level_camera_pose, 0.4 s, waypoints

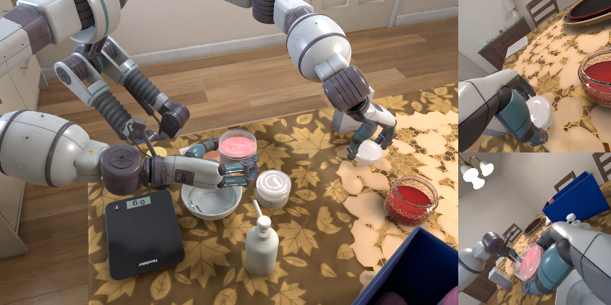R 8 585 580, 66 26 70, 73 -2 -68, 77, tips 22 8 153, 29 105 155, 5 105 155. L 376 712 720, 0 100 1, -91 0 -41, 85, tips 22 -5 153, 30 -110 154, 6 -110 154. Camera 768, -1 71 71, 100 1 0
R502646395566526570573498432077t500500500i500500500m500500500 L594678430500600501409500459085t500500500i500500500m500500500

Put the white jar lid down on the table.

R478647384565526571574499433062t502542494i500474497m501484497 L594680430501600500409501459070t500497500i500503500m500501500
